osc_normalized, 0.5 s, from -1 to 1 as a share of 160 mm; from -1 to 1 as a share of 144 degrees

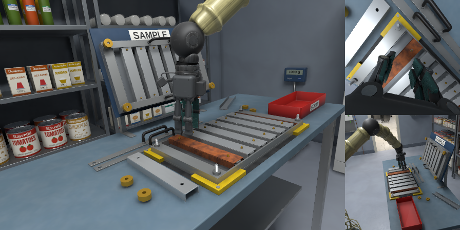R 836 -27 87, 8 -3 -100, 9 -100 3, 46. Base. Camera 577 499 295, 48 -83 -29, -87 -48 -8

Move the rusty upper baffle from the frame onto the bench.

[-0.243, 0.072, 0.006, 0.017, 0.021, -0.154, 0.17, 0.000, 0.000, 0.000]
